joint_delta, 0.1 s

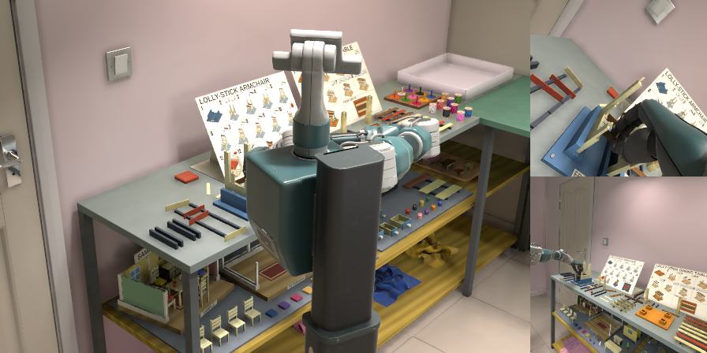R joints 74 59 -88 118 30 -51 55, 575 -136 90, 31 -2 -95, 88 37 28, 0, tips 14 41 124, 24 54 125, 6 53 126, -10 43 56, -22 42 51. Torso joints 659. Base. Camera -1165 732 1037, 80 -42 -43, -46 -89 1

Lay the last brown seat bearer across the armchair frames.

R499498500497500501500500t502516494i498493498m500492495r500500500l501499501 B500500500
